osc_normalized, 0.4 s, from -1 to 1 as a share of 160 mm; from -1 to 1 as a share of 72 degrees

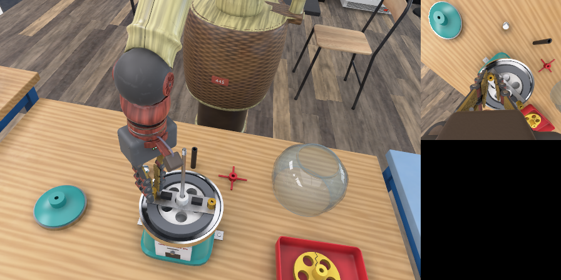R 723 -28 885, 0 0 -100, -82 57 0, 16. Base. Camera 1051 134 1422, -68 -11 -73, -26 96 9

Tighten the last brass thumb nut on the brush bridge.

[0.000, 0.000, 0.000, 0.001, 0.001, -0.104, 0.89, 0.000, 0.000, 0.000]
